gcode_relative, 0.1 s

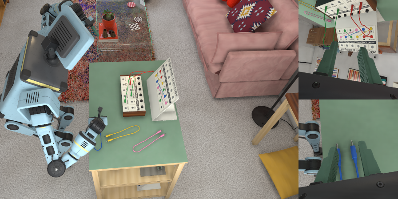R 377 -180 811, -1 72 -69, 100 2 1, 34. L 373 293 1067, 58 -57 -58, 70 71 0, 34. Base. Camera 464 -1159 2350, 13 58 -81, 99 -11 8

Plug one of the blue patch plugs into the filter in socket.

T1 G91 G1 X0.2 Y0.5 Z-2.6 A-0.2 B0.1 C0.0 S33.8
